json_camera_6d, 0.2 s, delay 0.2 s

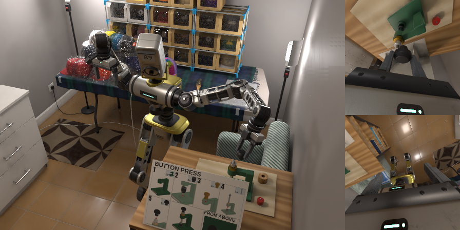R -330 -177 1579, 0 82 58, -85 -30 43, 110. L 319 171 1438, -33 87 37, 51 49 -71, 44. Base. Camera 1221, 0 -82 -58
{"right": {"position": [-0.330, -0.177, 1.579], "rotation": [-0.530, 0.491, -0.691, -0.848, -0.304, 0.434], "gripper": 0.110}, "left": {"position": [0.319, 0.171, 1.438], "rotation": [0.797, 0.042, 0.603, 0.508, 0.493, -0.706], "gripper": 0.044}, "base": [0.000, 0.000, 0.000]}

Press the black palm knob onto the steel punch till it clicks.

{"right": {"position": [-0.330, -0.176, 1.579], "rotation": [-0.530, 0.491, -0.691, -0.848, -0.303, 0.435], "gripper": 0.110}, "left": {"position": [0.288, 0.176, 1.444], "rotation": [0.794, 0.048, 0.606, 0.507, 0.496, -0.704], "gripper": 0.034}, "base": [0.000, 0.000, 0.000]}
